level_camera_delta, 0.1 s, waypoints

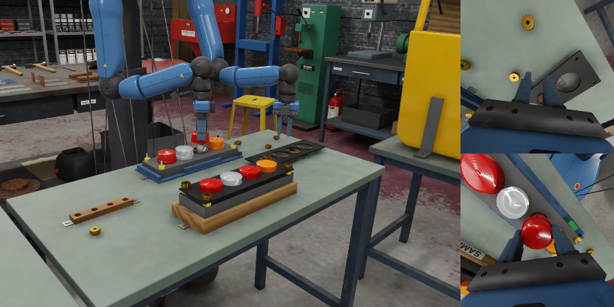R -87 424 1304, -1 100 0, -14 0 99, 57. L 223 462 1474, 0 100 0, 98 0 -21, 26. Base. Camera 525, 1 35 94, 100 -3 0

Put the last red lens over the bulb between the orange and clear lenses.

R499528501500499500492 L499500500500499500501 B500500500
